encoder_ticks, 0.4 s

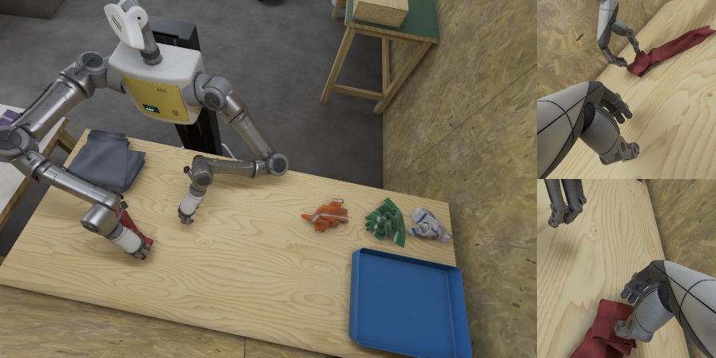R joints 88 34 -95 96 78 -43 23, 652 36 75, -6 -18 -98, 46 87 -18, 40, tips 14 23 134, 25 79 135, 7 79 135, -11 79 132. L joints 20 50 -37 143 30 -86 45, 485 198 75, 0 0 -100, -93 38 0, 43, tips 14 -21 134, 25 -80 135, 6 -81 135, -11 -81 131. Torso joints 691. Base. Camera 766 507 1150, -43 -1 -90, -17 98 8
3053,2437,964,3139,2940,1559,2310,40,14,23,134,25,79,135,7,79,135,-11,79,132,2271,2622,1630,3680,2386,1072,2564,43,14,-21,134,25,-80,135,6,-81,135,-11,-81,131,691,0,0,2048

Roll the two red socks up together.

3051,2364,993,3004,3129,1510,1980,40,14,22,134,25,78,135,7,79,135,-11,79,132,2268,2621,1629,3678,2383,1075,2562,43,14,-21,134,25,-80,135,6,-80,135,-11,-81,131,693,0,0,2048
